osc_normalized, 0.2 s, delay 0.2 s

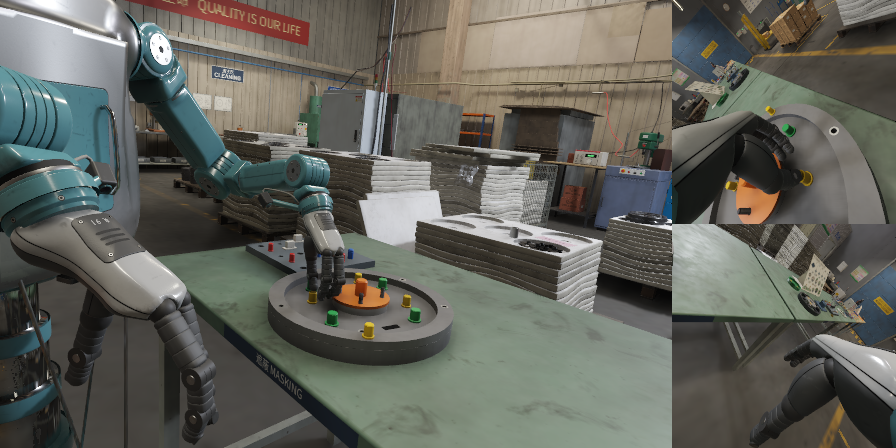R 471 -207 137, 0 0 -100, 100 0 0, 96, tips 15 -12 123, 21 106 124, 4 106 125. L 443 254 61, 0 1 -100, -80 60 1, 24, tips 15 -26 124, 24 -66 126, 6 -65 125. Base. Camera 693 -434 342, -31 93 -21, 94 34 9

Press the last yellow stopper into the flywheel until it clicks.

[0.000, 0.000, 0.000, 0.000, 0.000, 0.000, -1.00, 0.000, 0.000, 0.000, 0.000, 0.000, 0.000, 0.000, 0.000, 0.000, -0.001, 0.000, 0.094, 0.000, 0.000, 0.000, 0.59, 0.000, 0.000, 0.000, 0.000, 0.000, 0.000, 0.000, 0.000, 0.000, 0.000, 0.000, 0.000]
